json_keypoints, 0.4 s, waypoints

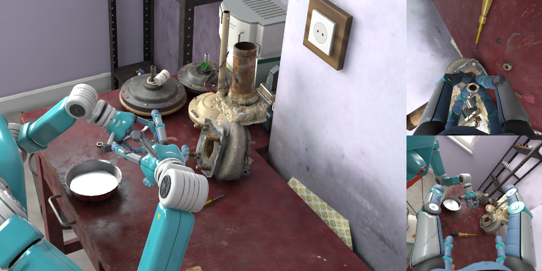R 372 -269 377, 16 94 -29, 96 -23 -19, 126, tips 0 -73 123, 72 0 123, 0 72 123, -72 0 123. L 512 20 138, 69 -48 -54, -68 -18 -71, 16, tips 0 12 122, 16 0 122, 0 -17 122, -14 0 123. Camera -99 -1242 1227, 41 68 -60, 87 -49 5
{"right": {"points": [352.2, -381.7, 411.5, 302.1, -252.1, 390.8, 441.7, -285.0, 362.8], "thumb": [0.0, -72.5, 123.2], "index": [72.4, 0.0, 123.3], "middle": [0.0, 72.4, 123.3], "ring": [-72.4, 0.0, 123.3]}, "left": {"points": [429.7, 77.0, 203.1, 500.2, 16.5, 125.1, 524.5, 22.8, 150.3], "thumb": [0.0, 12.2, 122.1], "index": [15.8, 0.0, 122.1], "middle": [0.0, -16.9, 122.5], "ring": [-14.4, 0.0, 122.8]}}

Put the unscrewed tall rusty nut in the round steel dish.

{"right": {"points": [351.7, -381.9, 411.6, 301.7, -252.2, 390.8, 441.3, -285.2, 363.0]}, "left": {"points": [364.8, 103.9, 180.3, 422.9, 48.3, 90.6, 440.1, 51.6, 102.2], "thumb": [0.0, 5.7, 119.0], "index": [1.0, -4.0, 115.1], "middle": [0.0, 2.1, 112.5], "ring": [1.4, -4.0, 114.9]}}
